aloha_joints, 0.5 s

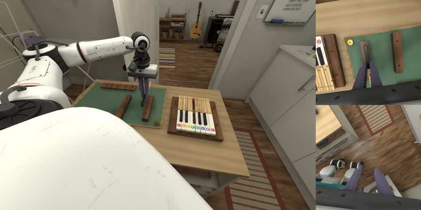R joints 88 70 -58 130 -70 113 -116, 310 -290 1075, 0 0 -100, -1 -100 0, 40. L joints 81 83 -78 103 -91 94 -122, 394 467 956, -1 1 -100, -63 78 1, 10. Torso joints 378. Base. Head 48 44. Camera 125 61 1351, 48 53 -70, 75 -67 0
[1.416, 1.449, -1.363, 1.793, -1.581, 1.637, -2.122, 0.08, 1.534, 1.224, -1.005, 2.264, -1.222, 1.974, -2.026, 0.31, 0.378, 0.000, 0.000, 0.000, 0.842, 0.771]

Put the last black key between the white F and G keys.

[1.512, 1.033, -1.451, 1.640, -1.595, 1.644, -1.867, 0.00, 1.536, 1.224, -1.004, 2.263, -1.219, 1.976, -2.027, 0.31, 0.376, 0.000, 0.000, 0.000, 0.841, 0.771]
